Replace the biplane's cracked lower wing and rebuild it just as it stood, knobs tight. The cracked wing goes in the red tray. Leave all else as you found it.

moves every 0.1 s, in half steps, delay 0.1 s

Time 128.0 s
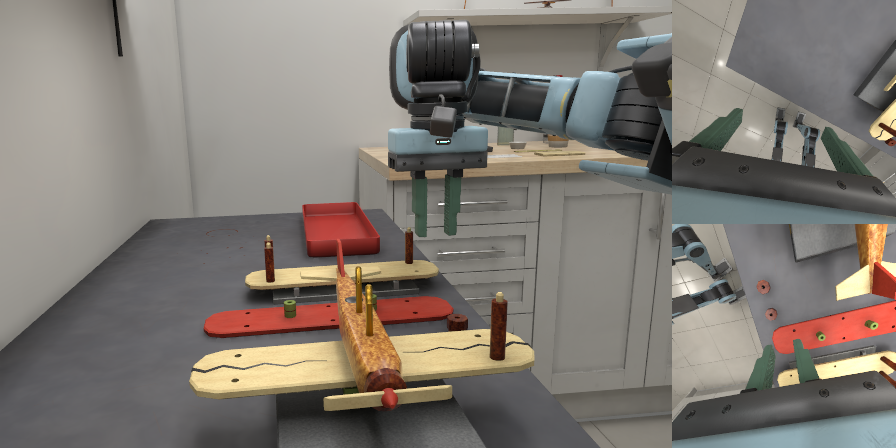C513 R531539409500600501401500488027e544494483 L555522292501600500464500593110e608479238

R505488381
R507486380e441466381
R507486380e454466383
R506488386e465476387
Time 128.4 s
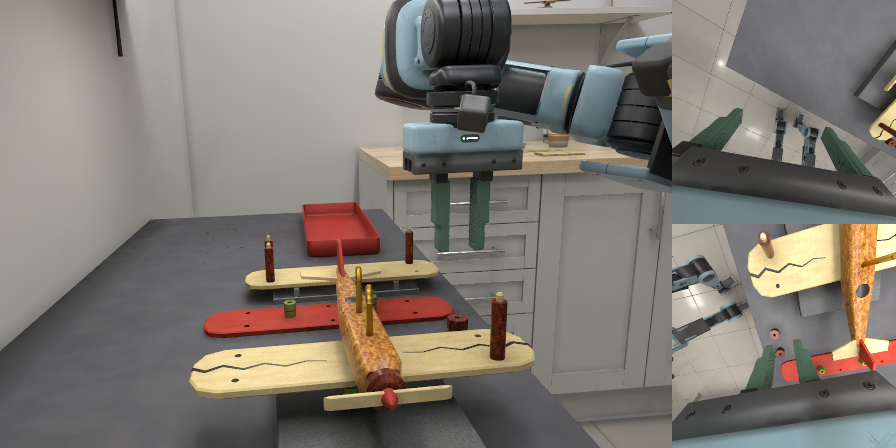C513 R532537386500600501401500489027e528487458 L555522292501600500464500593110e608479238

R506490394e476480393
R504490414
R501492441
R501498467
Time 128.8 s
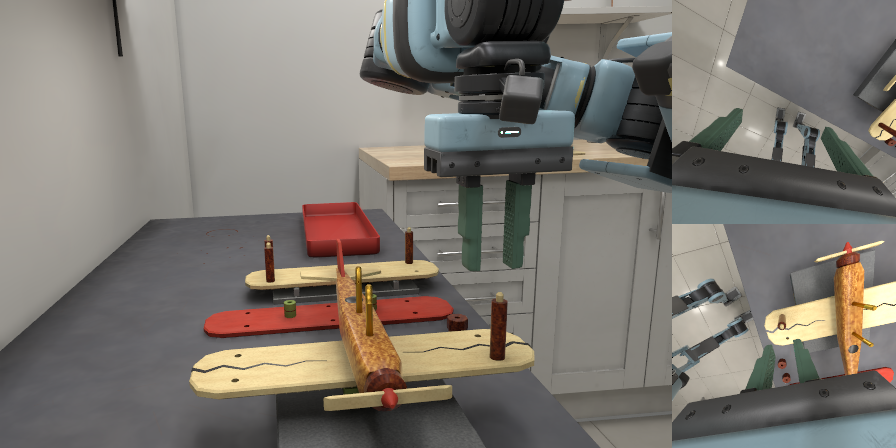C513 R533534359500600501401500488027e523482435 L555522292500600500464500593110e608479238

R499500487
hold
hold
hold
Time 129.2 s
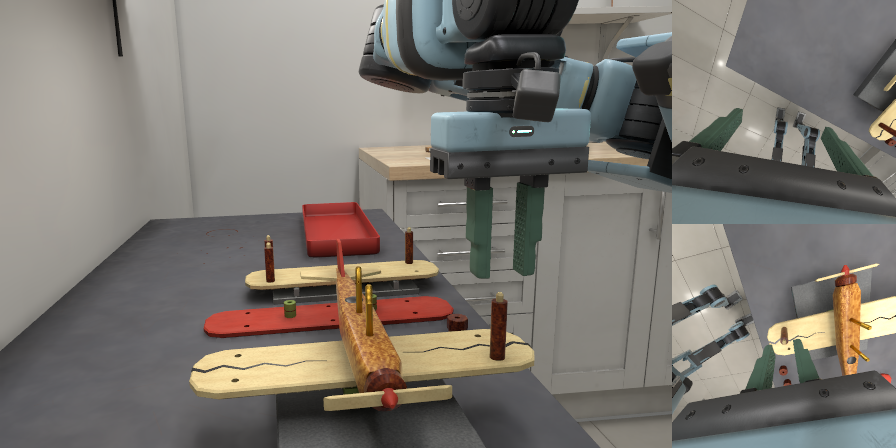C513 R533533355500600500401500488027e522482430 L555522292500600500464500593110e608479238

R498512501
R498528501
R500540500
R500546500
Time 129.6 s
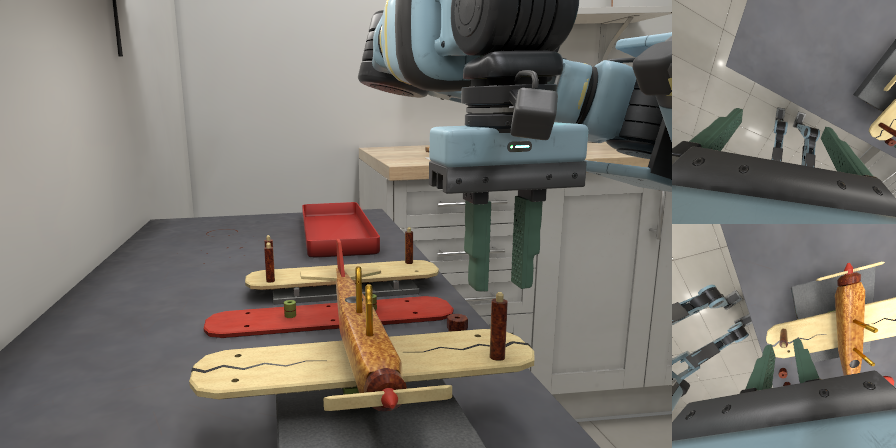C513 R533537355500600500401500488027e522483430 L555522292500600500464500593110e608479238

R500542500
R500530500
R501516502
hold
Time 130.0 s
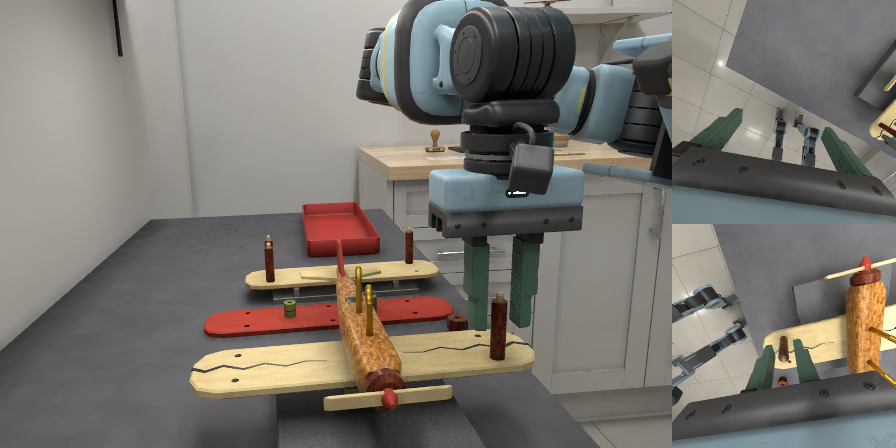C513 R533545355500600500401500488027e521488430 L555522292500600500464500593110e608479238

R500500500
R500498500500500500483
hold
R500500500
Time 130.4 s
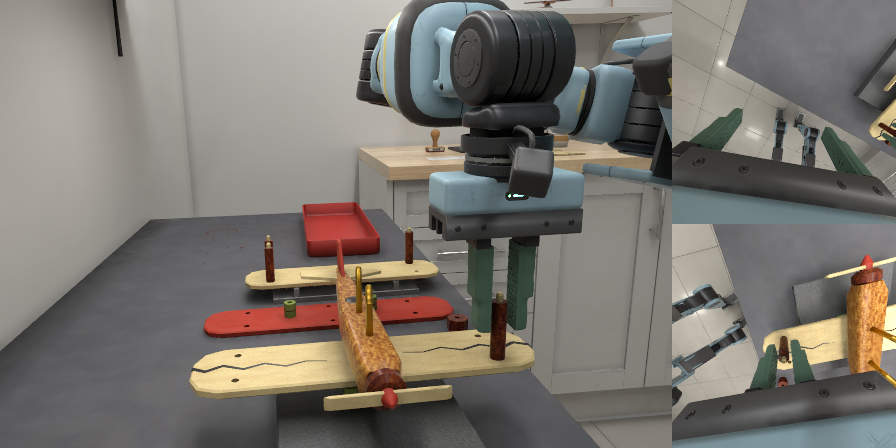C513 R533545355500600500401500488013e521488430 L555522292500600500464500593110e608479238

hold
hold
R500500500500500500497
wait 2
R500488500
R498474501
R499472511
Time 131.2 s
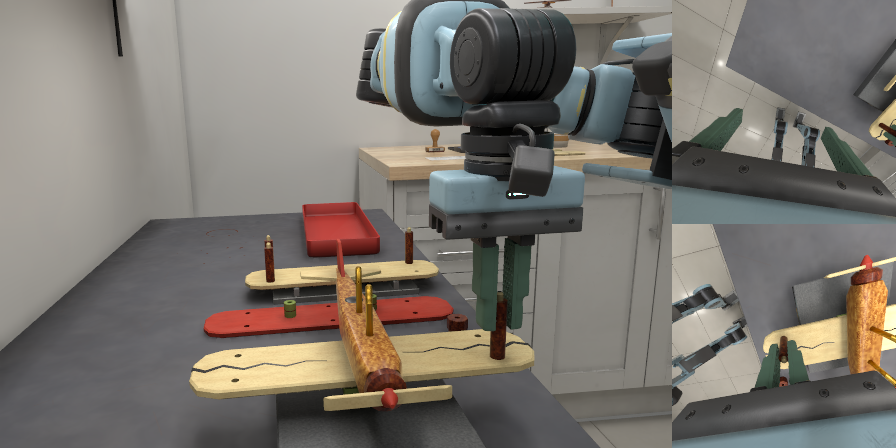C513 R533544355500600500401500488012e521488430 L555522292500600500464500593110e608479238

R499478530e508482530
R499492559
R497504588
R496512607
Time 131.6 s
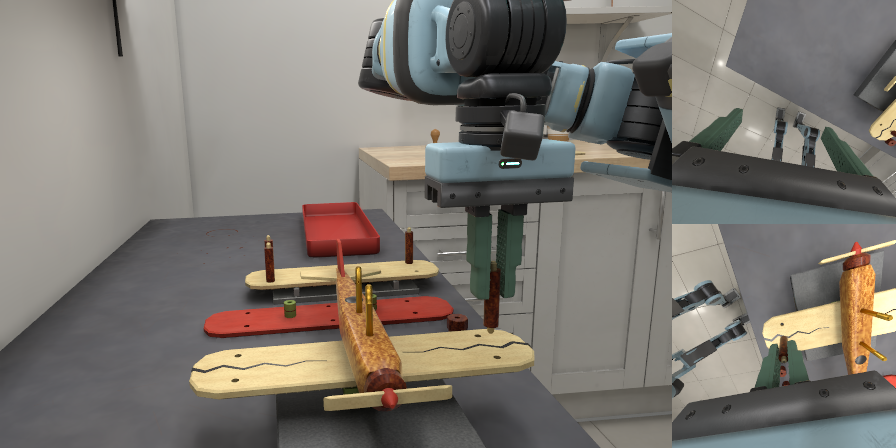C513 R533540362500600500401500488012e522485438 L555522292500600500464500593110e608479238

R495514616
R495514619e550520618
R495512619
R496512617502498499500
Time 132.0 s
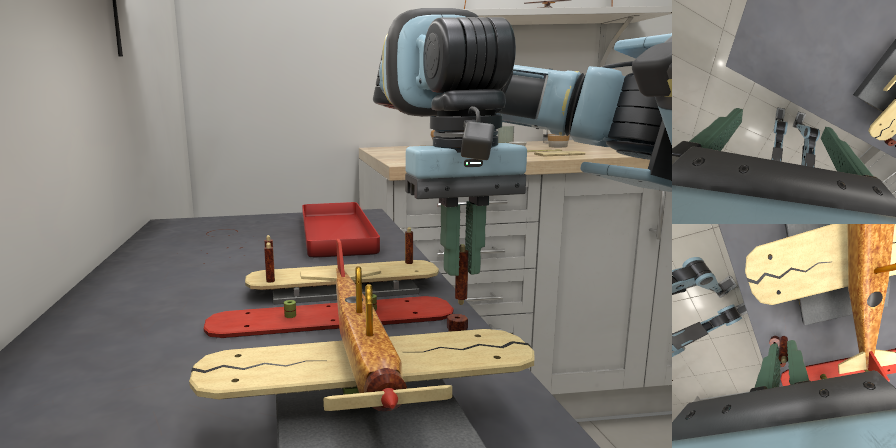C513 R532543387500600500401500488012e530490463 L555522292500600500464500593110e608479238

R496514617
R495514619
R495512619
R495512619
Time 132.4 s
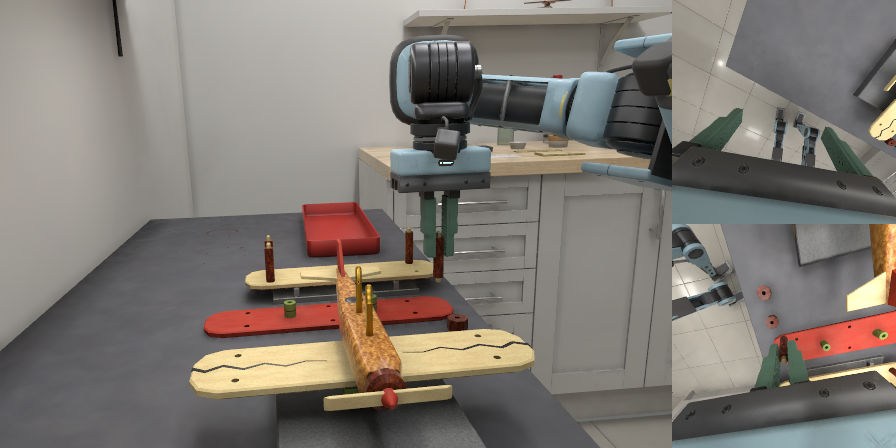C513 R531546413500600500401500487012e548498487 L555522292500600500464500593110e608479238

R497514615
R497512600
R497510582e575522528
R497514551e547518515
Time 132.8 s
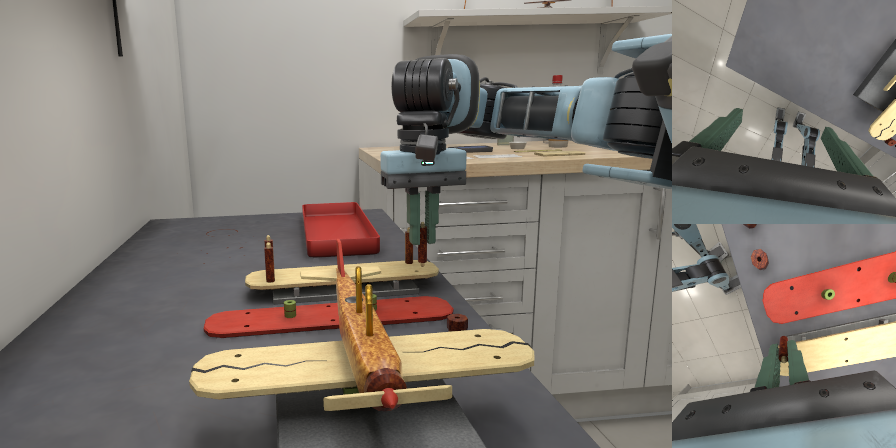C513 R531548435500600500401500488012e571505501 L555522292500600500464500593110e608479238

R498516525e524512506
R498510510501500502500
hold
hold
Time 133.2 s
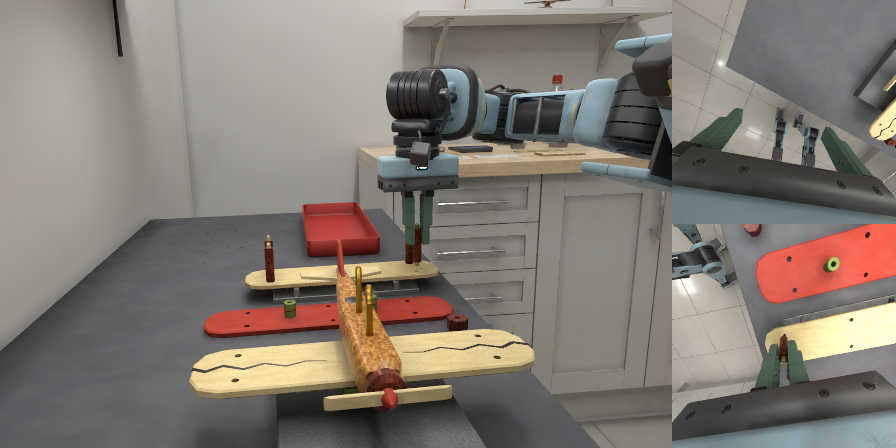C513 R530551445500600500401500487012e578507504 L555522292500600500464500593110e608479238

hold
R500508500
R500516500
R500518500
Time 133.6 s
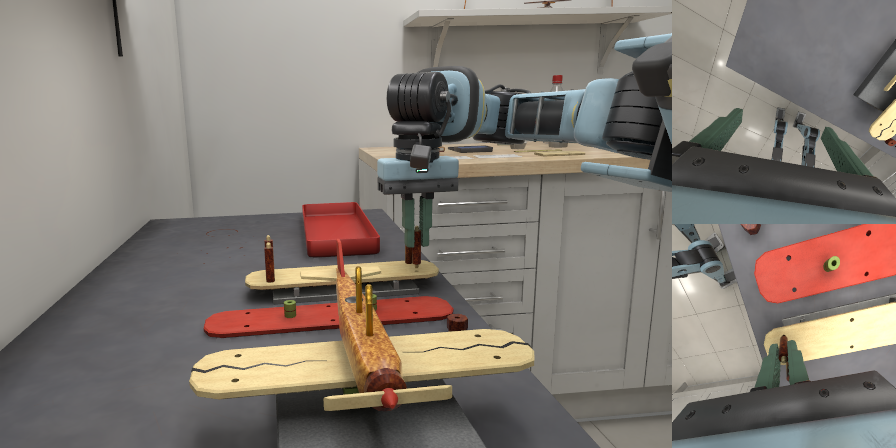C513 R530553445500600501401500488012e578507504 L555522292500600500464500593110e608479238

R500516500
R500510500
hold
hold
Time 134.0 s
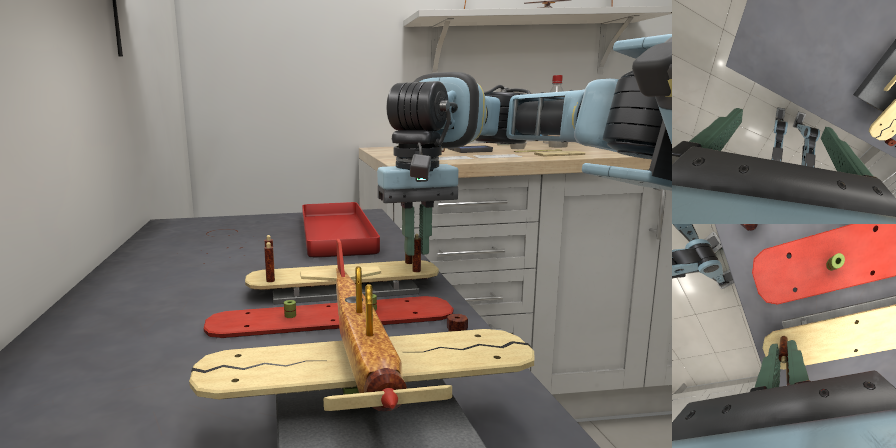C513 R530555445500600501401500488012e579507504 L555522292500600500464500593110e608479238

hold
R500502500500500500512
hold
hold
hold
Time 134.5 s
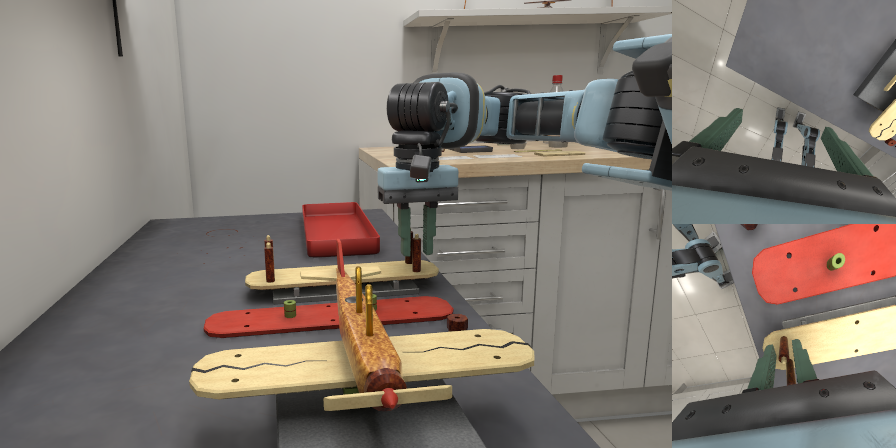C513 R530555445500600501401500487024e579507504 L555522292500600500464500593110e608479238

R500490500
R500472500
R499454498
R499442498
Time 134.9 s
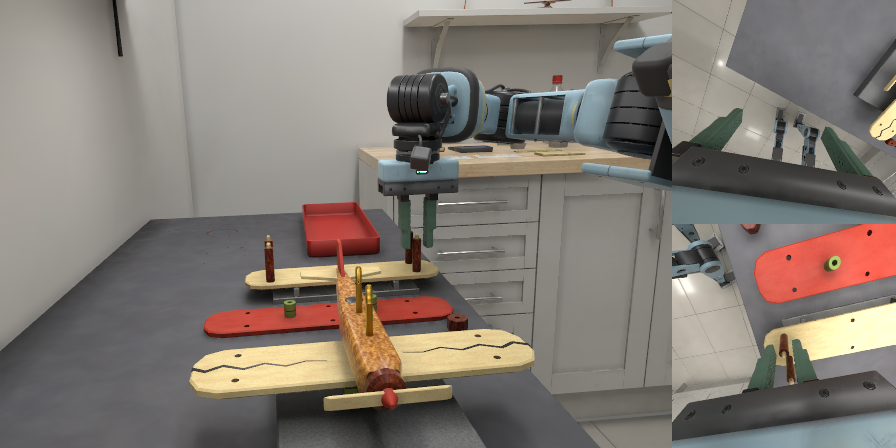C513 R530551445500600501401500488024e578507504 L555522292500600500464500593110e608479238

R495444486
R489464460
R480480432
R472486407
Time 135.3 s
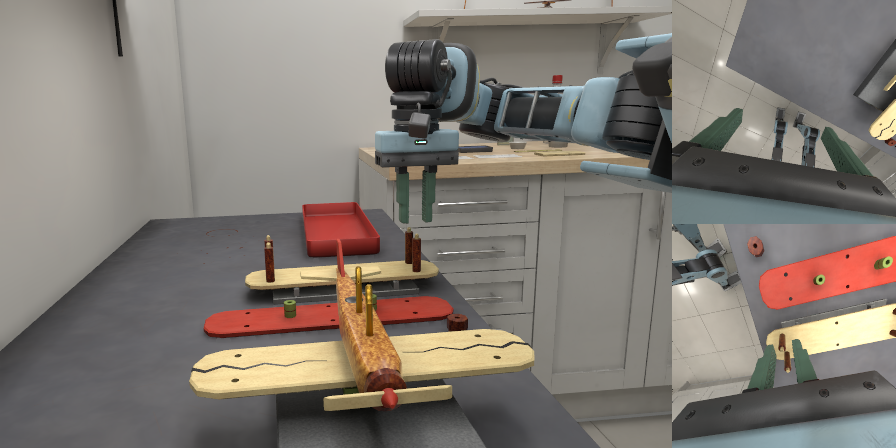C513 R529542441500600500401500488024e572505502 L555522292500600500464500593110e608479238

R468486393500500500526
R465486387e399460427
R464486386e405456416
R467484386
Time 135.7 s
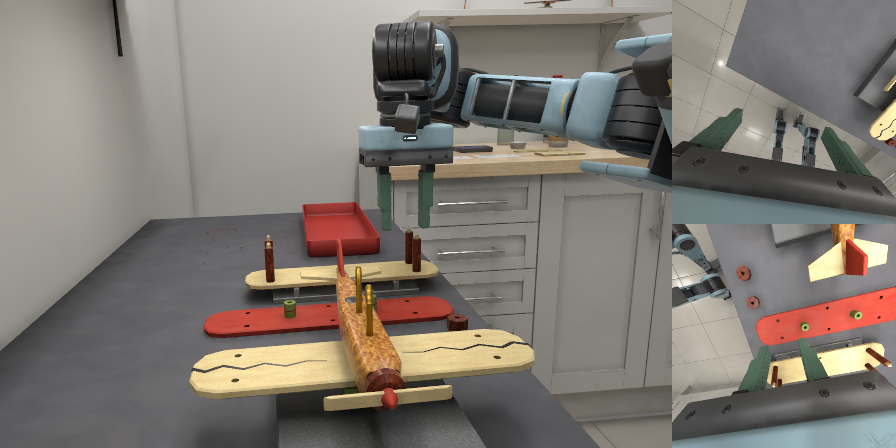C513 R521538415500600501401500487047e550497488 L555522292500600500464500593110e608479238

R468486387
R467486386
R465486387
R465486387e453474395
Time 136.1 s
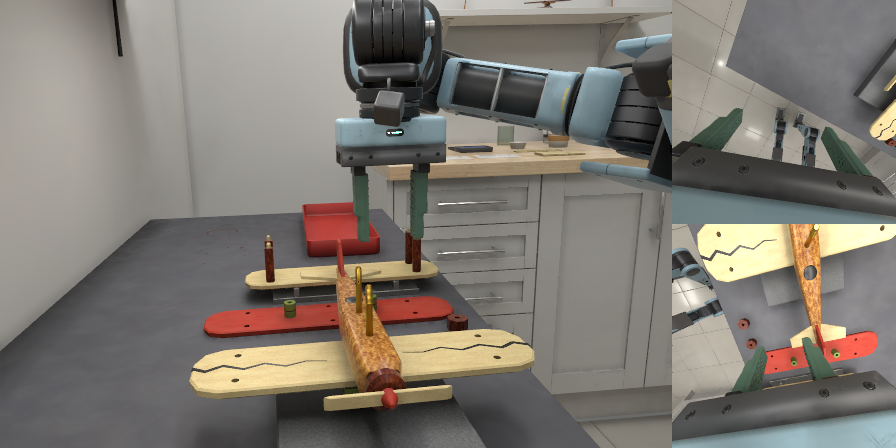C513 R513535390500600501401500487050e532490467 L555522292500600500464500593110e608479238

R466486389
R469486397
R474488416
R481492442497500500500
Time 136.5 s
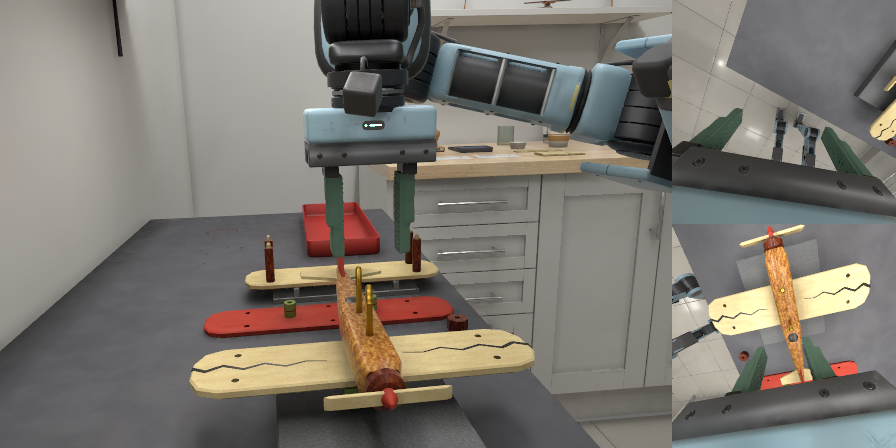C513 R506532366500600501401500488050e523485443 L555522292500600500464500593110e608479238

R488496468
R495498488
hold
hold
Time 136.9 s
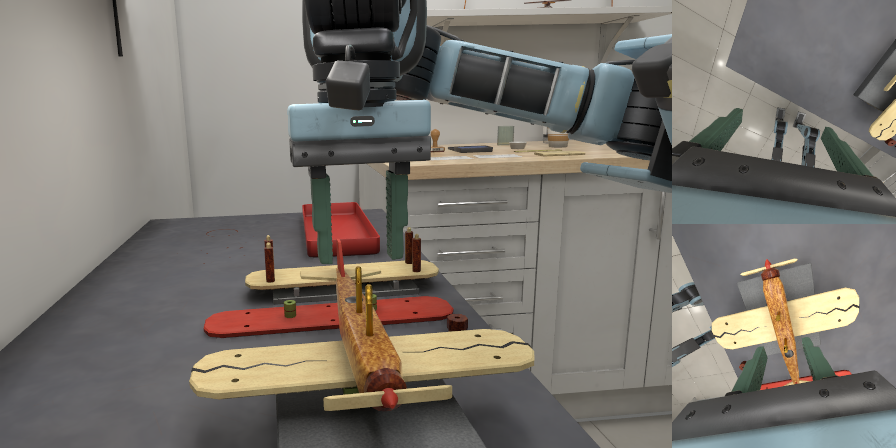C513 R504531360500600500401500488050e522485434 L555522292500600500464500593110e608479238

R500522500
R500546500
R498568501
R498574501500502500500e495526504
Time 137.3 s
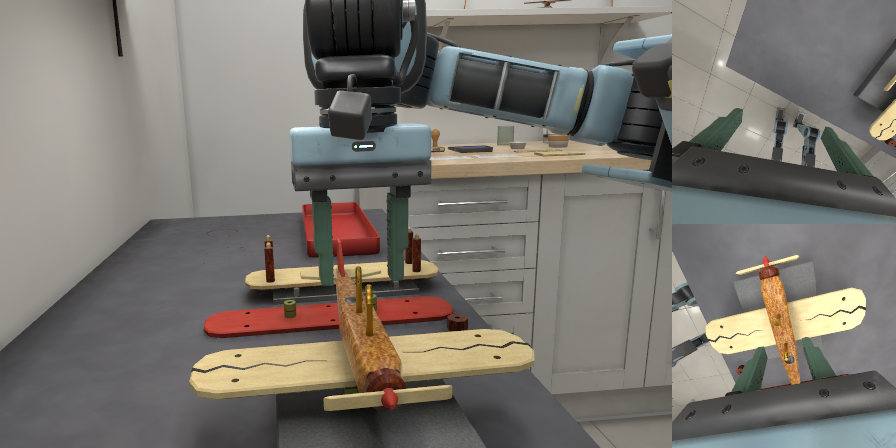C513 R504536360500600500401500488050e521487435 L555522292500600500464500593110e608479238

R501564502e497522505
R501546502
R500526500
hold
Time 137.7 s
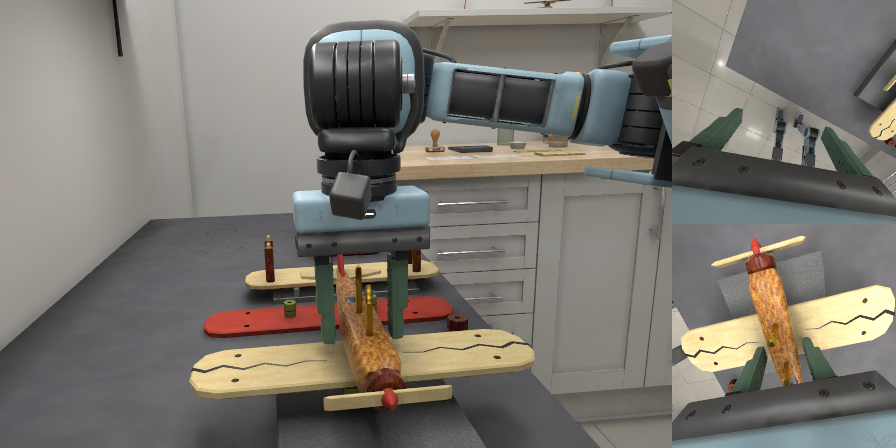C513 R504550361500600500401500488050e520493435 L555522292500600500464500593110e608479238

hold
R500500500500500500479
R500500500
hold
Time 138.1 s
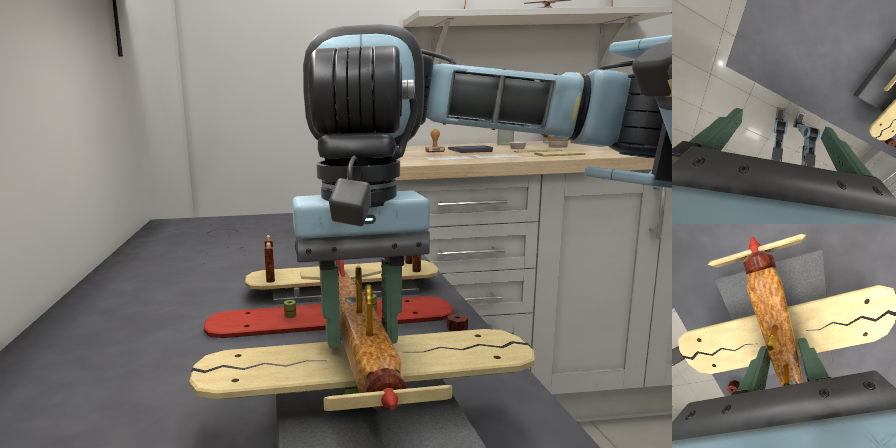C513 R504551360500600500401500488034e520493435 L555522292500600500464500593110e608479238

hold
hold
R500500500500500500494
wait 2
R500486500
R500468500
R500444500
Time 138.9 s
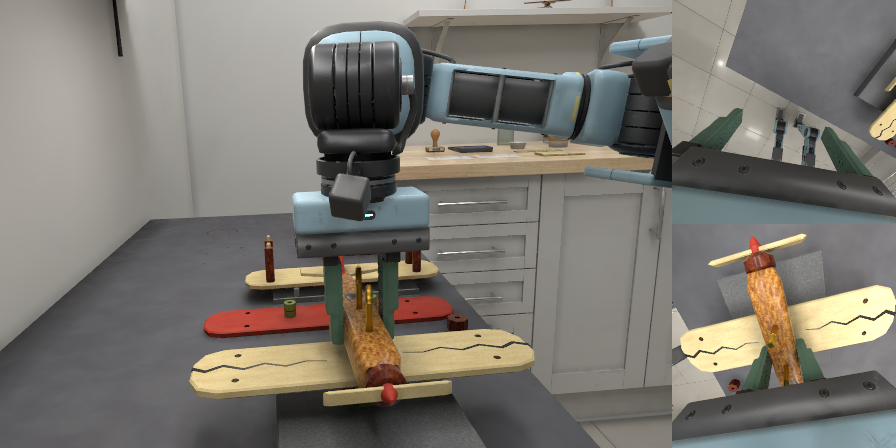C513 R504549360500600500401500488034e520493435 L555522292500600500464500593110e608479238

R500426500
R500416500
R500416500
R498426504500504500500
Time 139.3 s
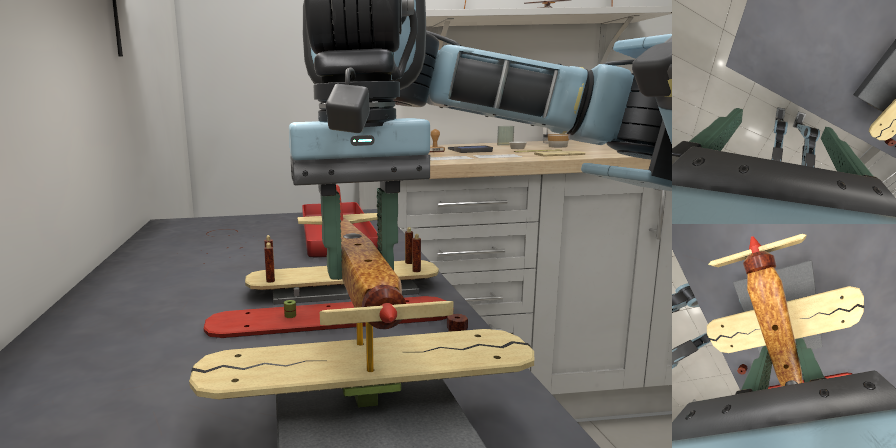C513 R504532360500600500401500489034e522487435 L555522292500600500464500593110e608479238

R494444511501512502500e510466502
R487480525502530499500
R482514540500546500500
R473542558500564500500
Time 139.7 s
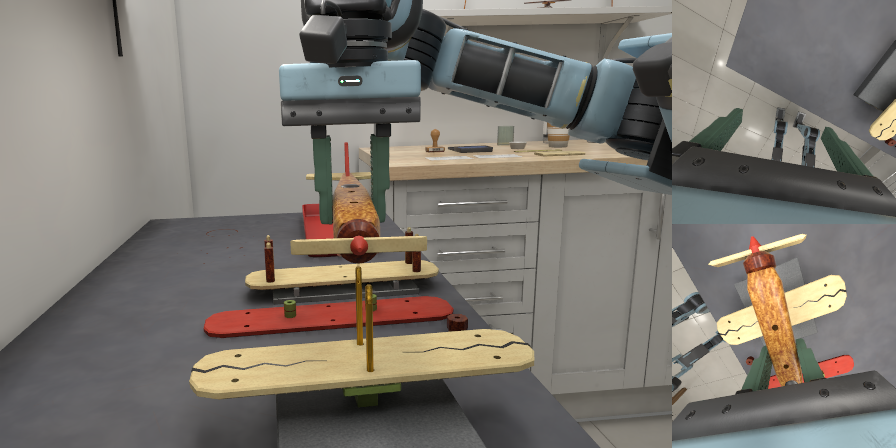C513 R502524364500600500400500505034e523481436 L555522292500600500464500593110e608479238

R470558569500578500500
R465566576500586500500
R464568577500590500500
R465570578500590500500e516526558
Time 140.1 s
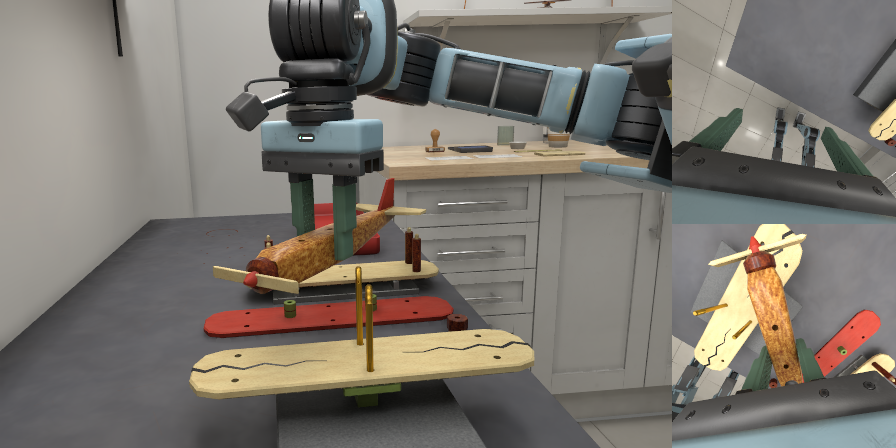C513 R495537380500600500421500561034e525487448 L555522292500600500464500593110e608479238

R468570570501588502500e515522548
R478570548501576502500
R489572523500562500500
R497556508500542500500
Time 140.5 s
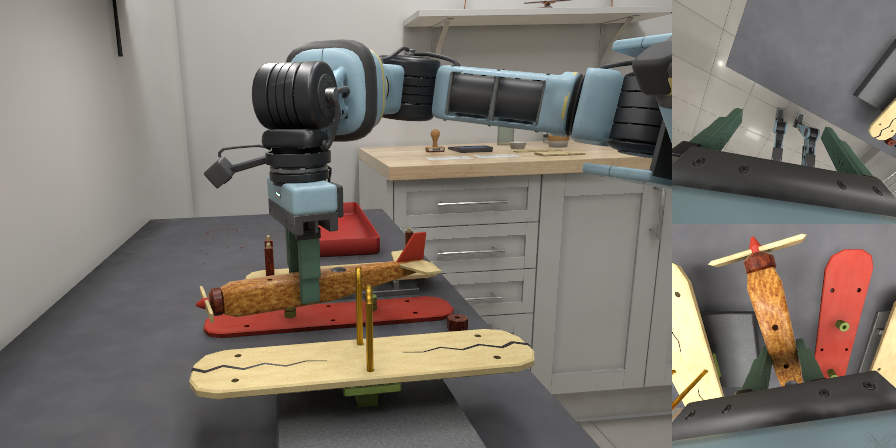C513 R490553393500600501471499596034e527493459 L555522292500600500464500593110e608479238

R498534501500526500500
R500516500500512500500
hold
hold
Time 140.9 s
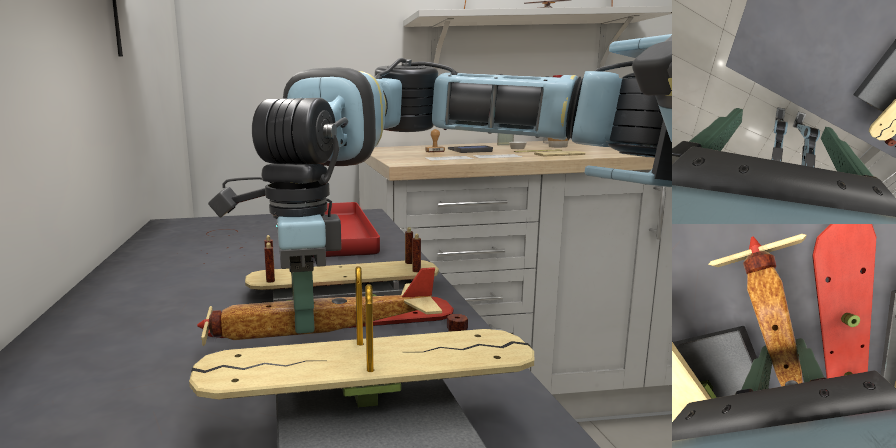C513 R489560393500600500488500599034e527497459 L555522292500600500464500593110e608479238

hold
R500514500
R502530499500502500500
R500536500
R500532500
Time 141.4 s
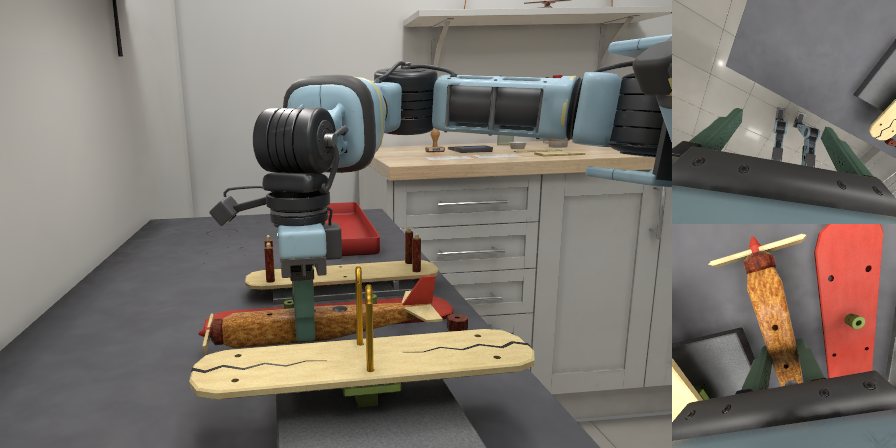C513 R489563393500600500489500599034e527498459 L555522292500600500464500593110e608479238

R500518500
R500504500
hold
hold
R500502500498500501514
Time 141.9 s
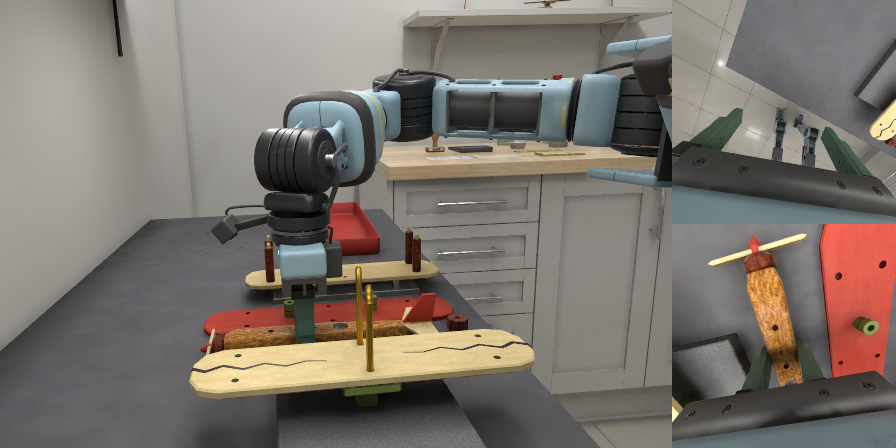C513 R489568393500600500489500599034e527500459 L555522292500600500464500593110e608479238

hold
hold
hold
R500492500
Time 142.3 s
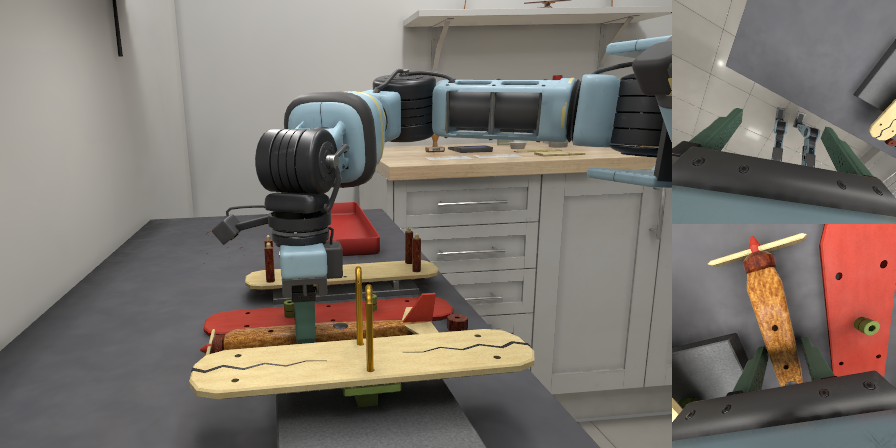C513 R489568393500600500489500599048e527500459 L555522292500600500464500593110e608479238

R500478500
R500464500
R500458500e501474502
R503444497
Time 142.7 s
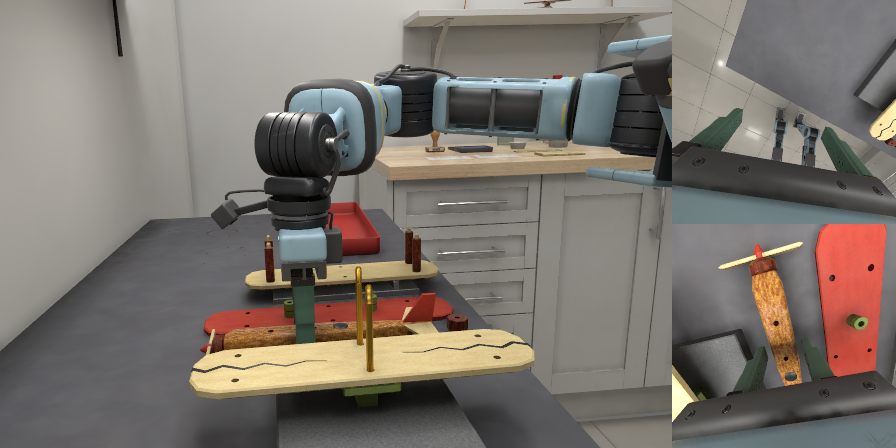C513 R489562393499600500489500599048e527499459 L555522292500600500464500593110e608479238

R505422493
R510406484
R519402470502500499500
R532406451502500499540
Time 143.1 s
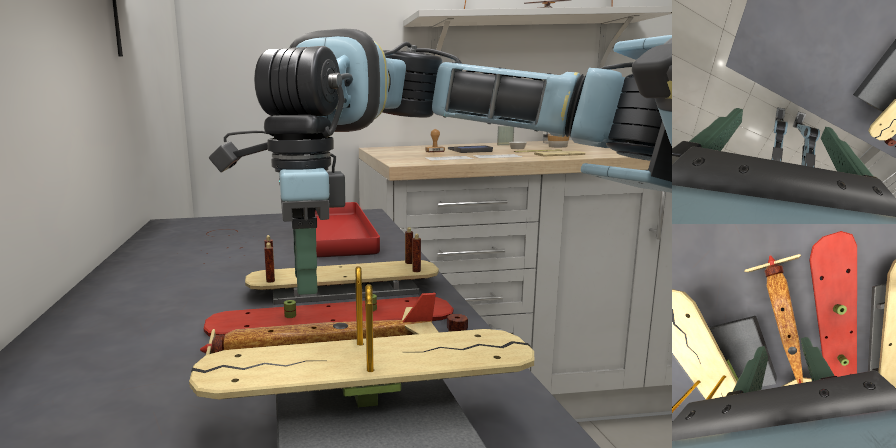C513 R491545391500600500489500599048e528491459 L555522292500600500464500593110e608479238

R544422432502500499540
R552444417500498500540e488460441
R560466408e489462433
R560486410
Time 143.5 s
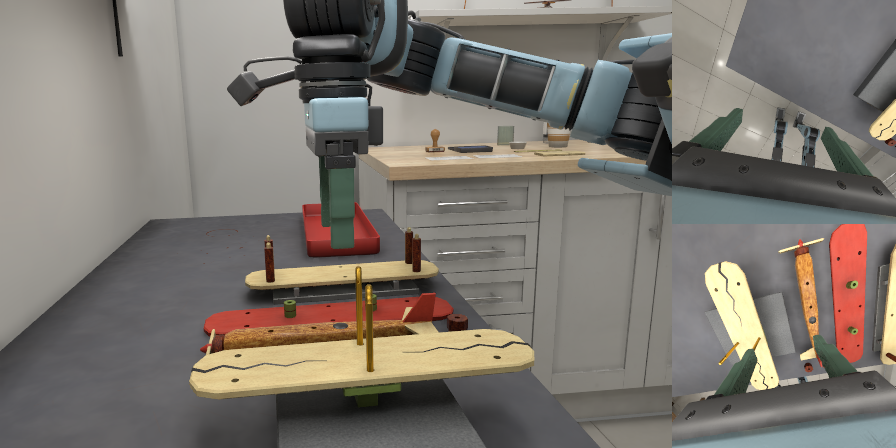C513 R499530377500600500488500599079e526483449 L555522292501600500464500593110e608479238

R552498420
R540504439
R524512463
R511514482
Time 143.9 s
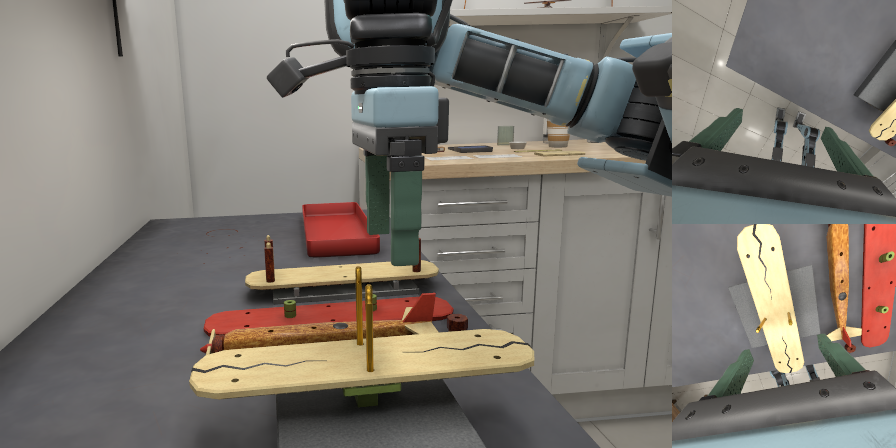C513 R511528360499600500488500599090e524479435 L555522292501600500464500593110e608479238

hold
hold
hold
R500514500502500499500
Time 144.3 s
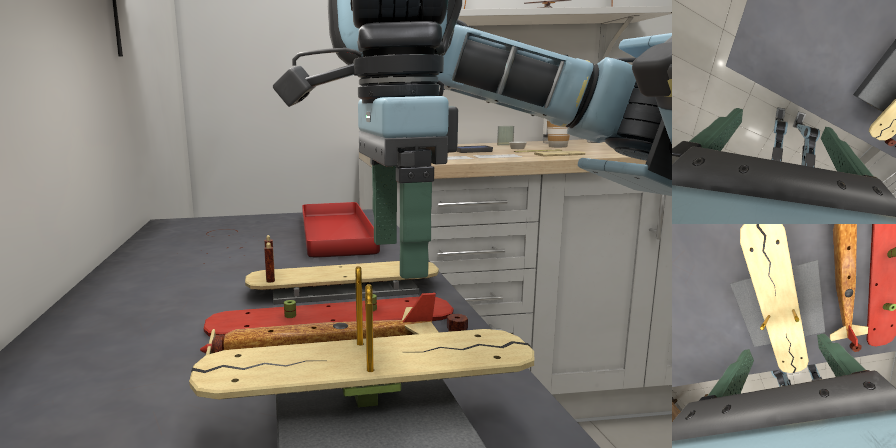C513 R512530358500600500488500599090e523479433 L555522292500600500464500593110e608479238

R500534500
R500554500
R498568501
R498576501
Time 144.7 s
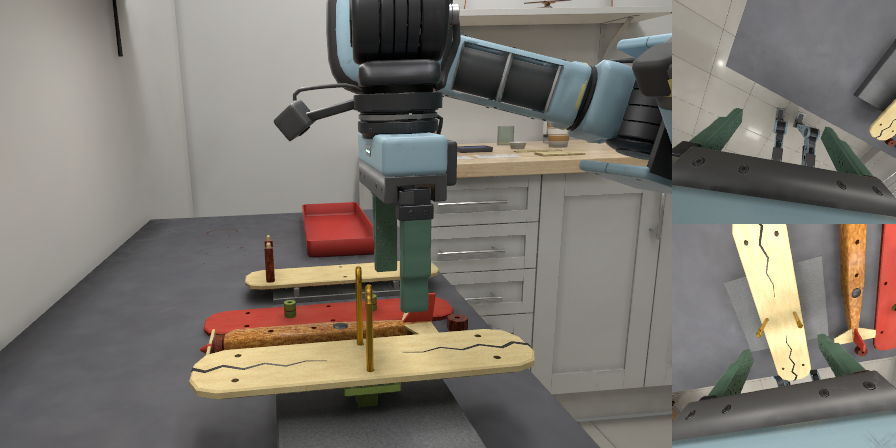C513 R512539358500600501488499599090e522483433 L555522292500600500464500593110e608479238

R500572500
R502554499e496522501
R500534500e498508501
R500516500
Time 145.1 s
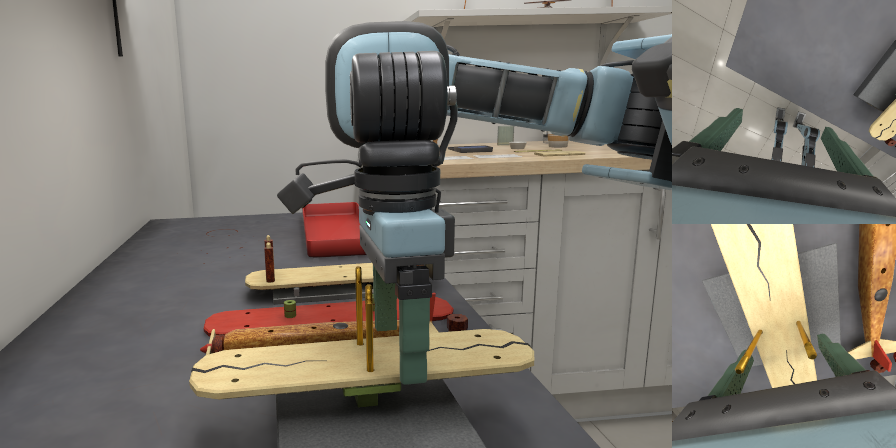C513 R512553358500600501488499599090e521490433 L555522292501600500464500593110e608479238

hold
hold
R500498500500500500479
hold
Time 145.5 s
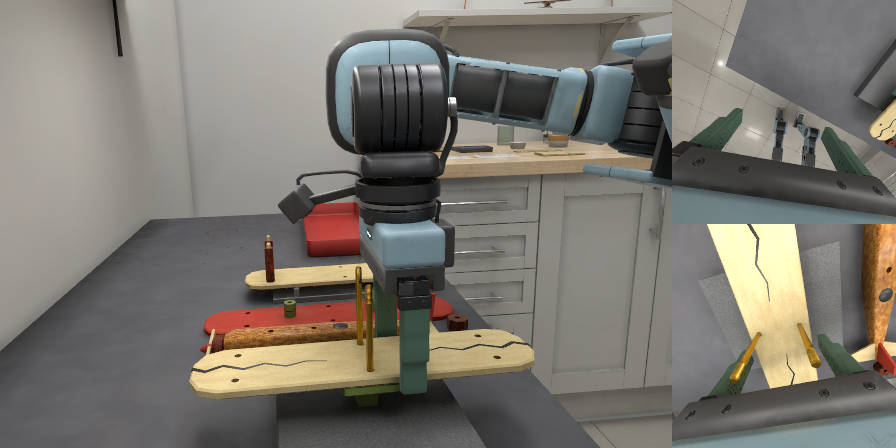C513 R512554358500600501488499599090e521490433 L555522292500600500464500593110e608479238

hold
R500500500
hold
R500500500500500500494
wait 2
R500484500
R500464500
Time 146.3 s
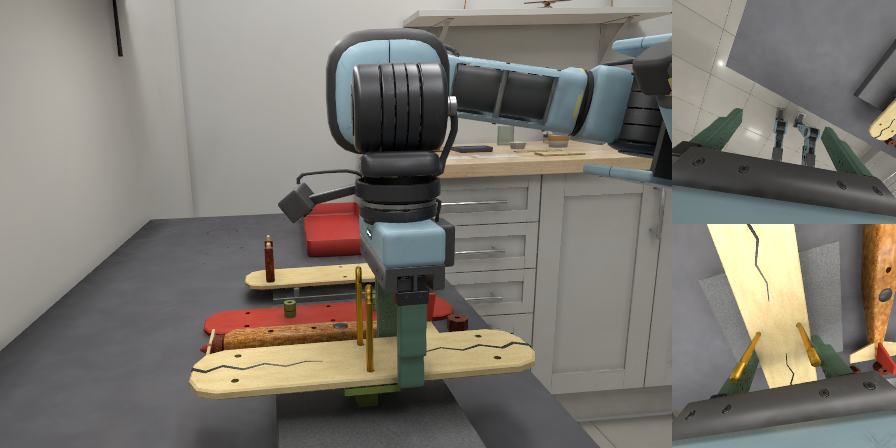C513 R512554358500600501488499599073e521490433 L555522292500600500464500593110e608479238

R500440500
R500422500
R500410500
R500410500
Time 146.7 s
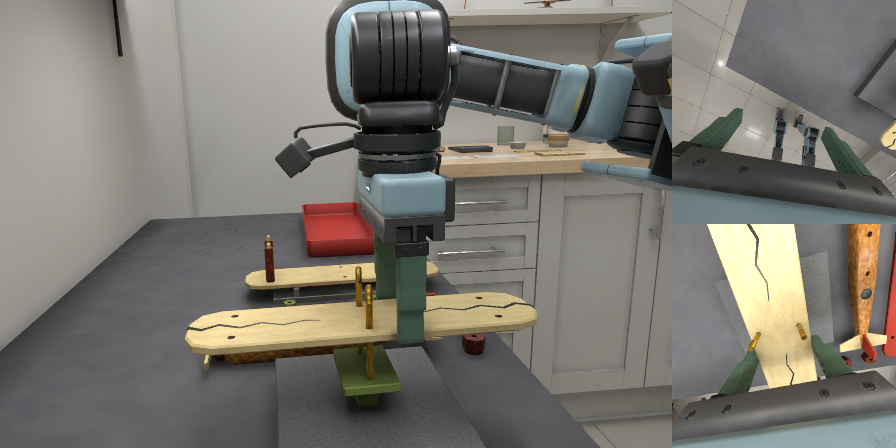C513 R512542358500600501488499599073e522485433 L555522292500600500464500593110e608479238

R500418503
R499430508500502500500
R498462534500510500500e512478529
R494492561500516500500
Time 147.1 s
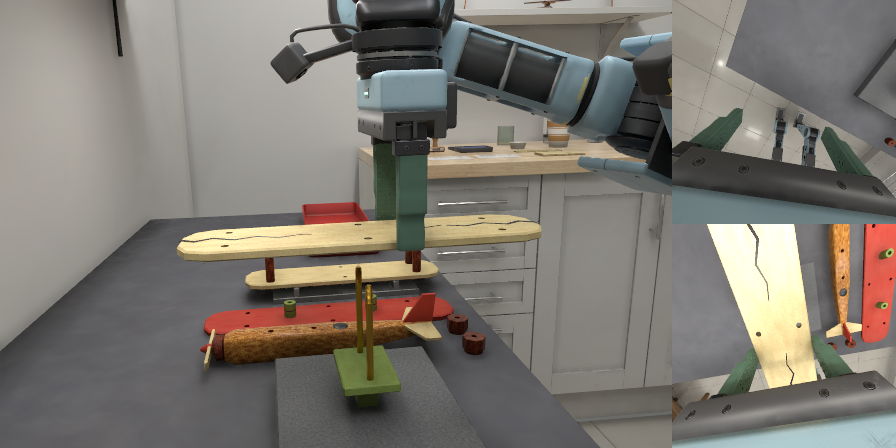C513 R512524359500600501489499599073e524477434 L555522292500600500464500593110e608479238

R494512590500524500500
R491520611500530500500
R490520620500532500500
R490520623500532500500
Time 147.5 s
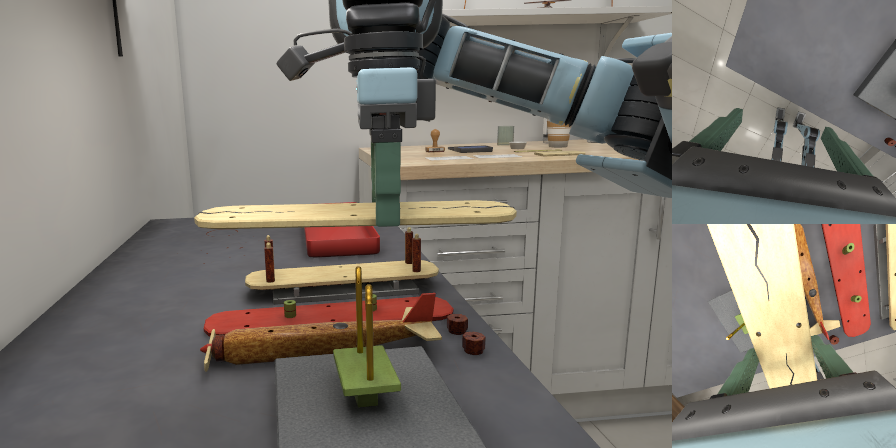C513 R511525377500600500506500600073e528479451 L555522292500600500464500593110e608479238

R492522621501532502500e550526600
R492522621503532500500
R492520621500532500500
R490520623500532500500
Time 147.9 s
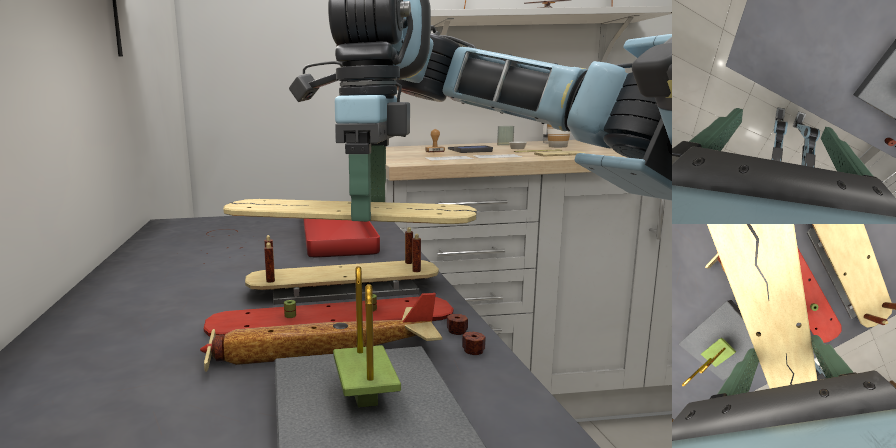C513 R509529401500600500528500596073e538486474 L555522292500600500464500593110e608479238

R490520623500532500500
R490520620502532499500
R490522620503532500500
R490522623501532502500
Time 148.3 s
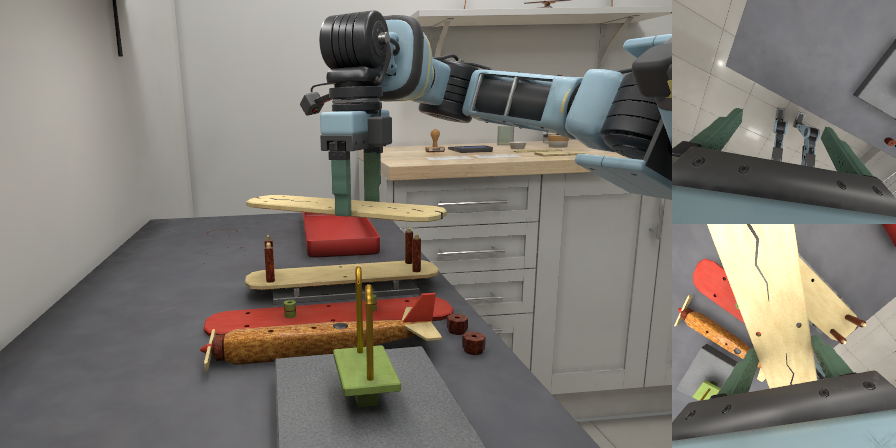C513 R507535431500600500553500585073e553496490 L555522292500600500464500593110e608479238

R492520621501532502500
R492520621500534500500
R490522620500534500500
R490522623501532502500
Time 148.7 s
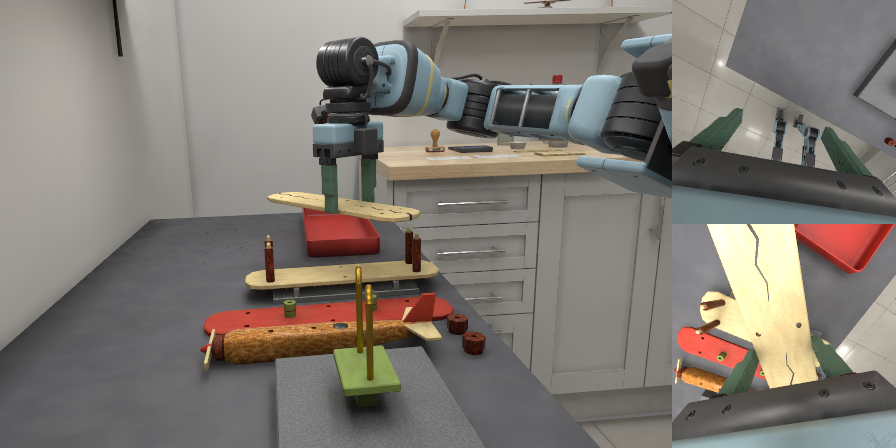C513 R505540458500600500573500569073e567503499 L555522292500600500464500593110e608479238

R490520623501532502500
R490520620501532502500
R490522620503532500500e518510505
R488520620501532502500e508510501
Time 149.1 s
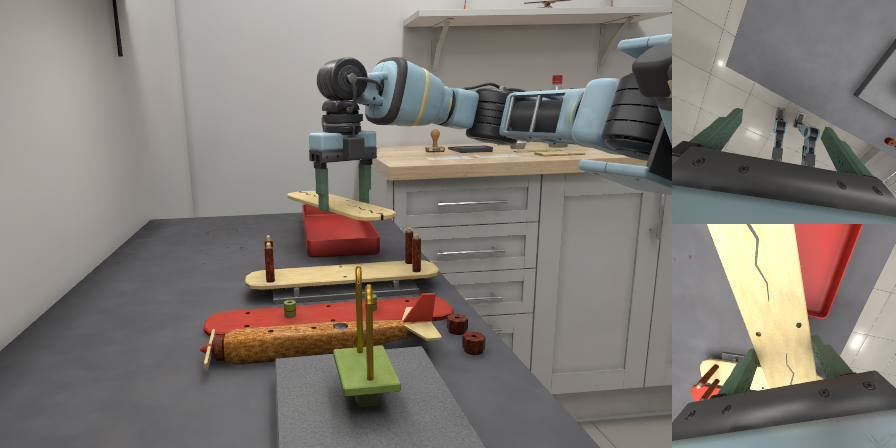C513 R503545485500600500588500548073e576507503 L555522292500600500464500593110e608479238

R488520620500532500500
R488520620501532502500
R490520613501530502500
R490516601501526502500
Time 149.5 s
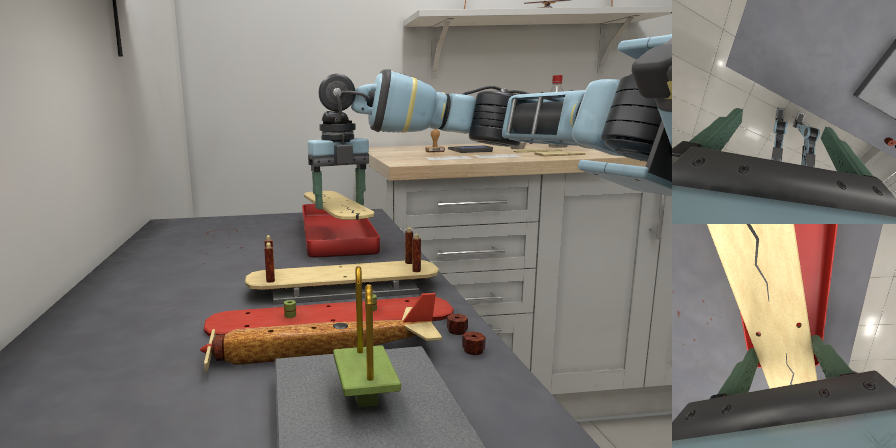C513 R502549509501600499596500528073e576508503 L555522292500600500464500593110e608479238

R491510574503520500500
R491506545503514500500
R493502519
hold
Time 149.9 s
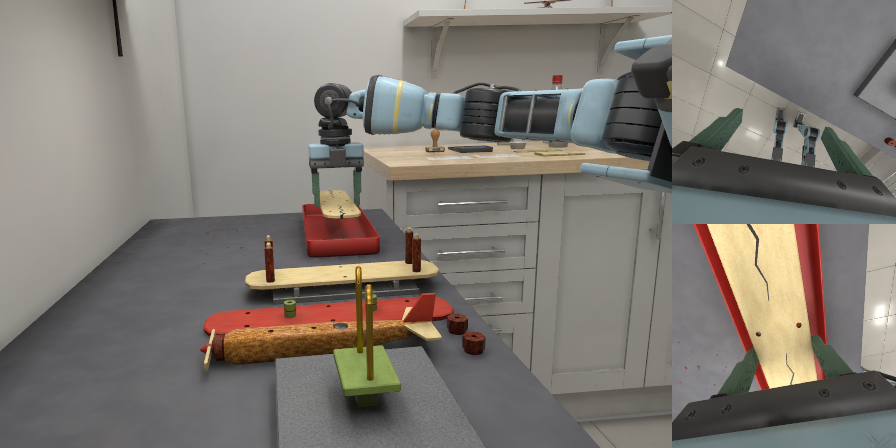C513 R501552530500600500600500509073e571506501 L555522292500600500464500593110e608479238

hold
hold
hold
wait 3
R500516500
